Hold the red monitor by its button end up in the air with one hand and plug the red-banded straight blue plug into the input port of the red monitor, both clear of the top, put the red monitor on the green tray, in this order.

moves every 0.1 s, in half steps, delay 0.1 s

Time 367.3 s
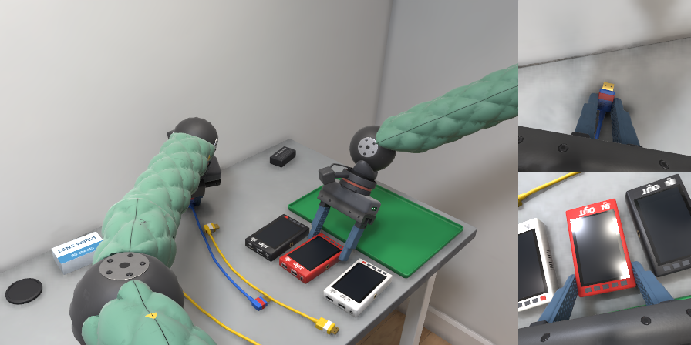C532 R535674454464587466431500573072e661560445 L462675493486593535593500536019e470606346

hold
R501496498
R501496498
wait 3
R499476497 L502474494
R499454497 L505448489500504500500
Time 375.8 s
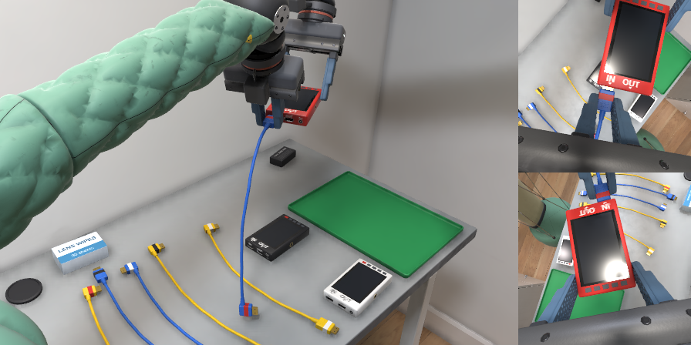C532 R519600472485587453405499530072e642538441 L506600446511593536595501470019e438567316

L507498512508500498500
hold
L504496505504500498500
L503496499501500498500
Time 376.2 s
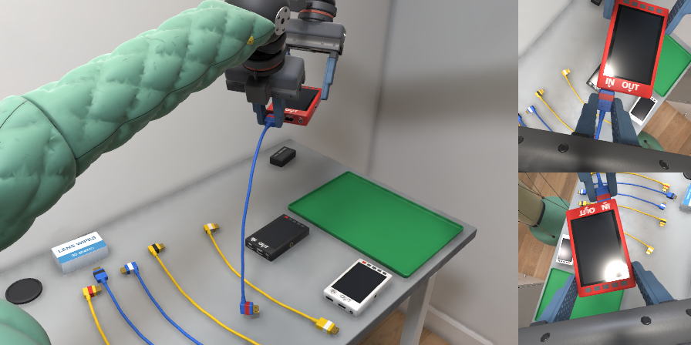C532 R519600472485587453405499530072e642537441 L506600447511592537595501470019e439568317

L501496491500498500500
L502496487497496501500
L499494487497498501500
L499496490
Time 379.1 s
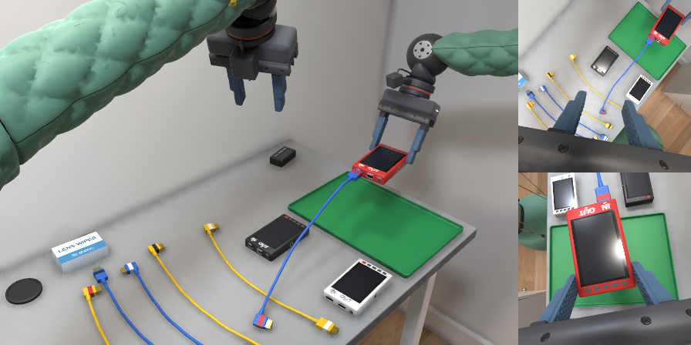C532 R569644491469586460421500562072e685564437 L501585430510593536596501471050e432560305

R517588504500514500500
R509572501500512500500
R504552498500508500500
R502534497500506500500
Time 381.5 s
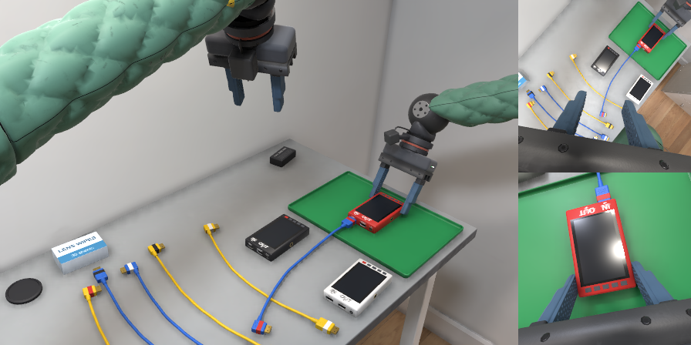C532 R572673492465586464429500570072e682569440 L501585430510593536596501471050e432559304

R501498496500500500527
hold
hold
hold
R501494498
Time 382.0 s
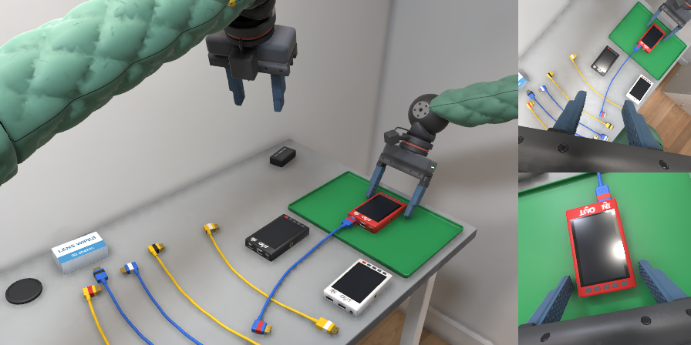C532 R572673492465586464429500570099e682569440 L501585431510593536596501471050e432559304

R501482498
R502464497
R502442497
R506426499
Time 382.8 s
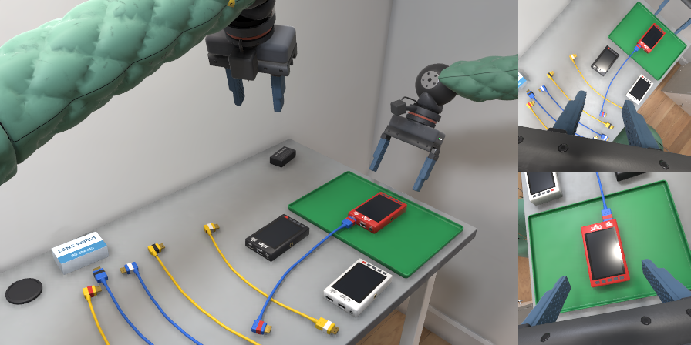C532 R573654493464586464429500570099e687566436 L501585430510593536596501471050e432559304

R507454504
R506468502
R504480498
R502490497
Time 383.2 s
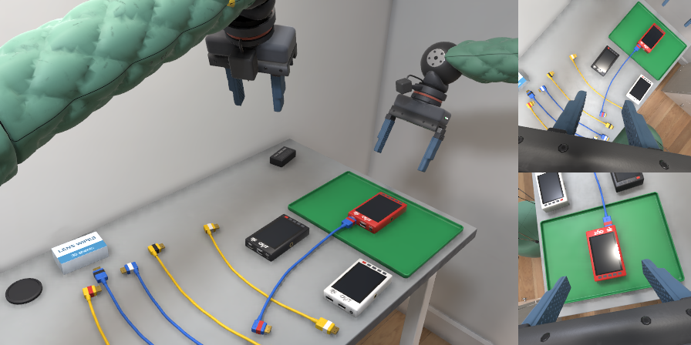C532 R575645494464586464429500570099e689564435 L501585431510593536596501471050e432559304

hold
hold
hold
hold
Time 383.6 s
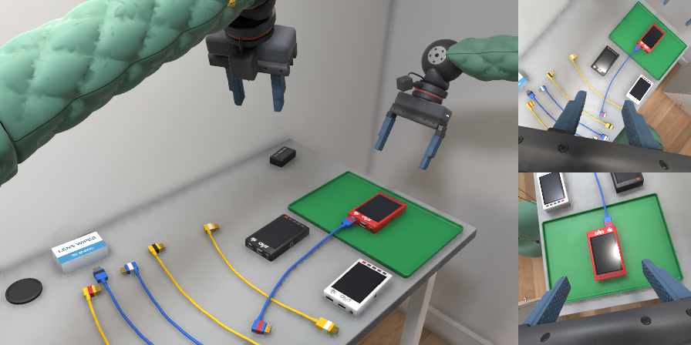C532 R575644495465586464429500570099e690564435 L501585431510593536596501471050e432559304

hold
hold
hold
hold
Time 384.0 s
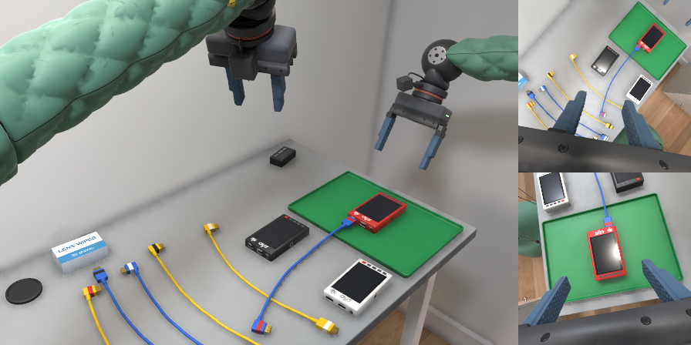C532 R575644494465586464429500570099e690564435 L501585431510593536596501471050e432559304

done
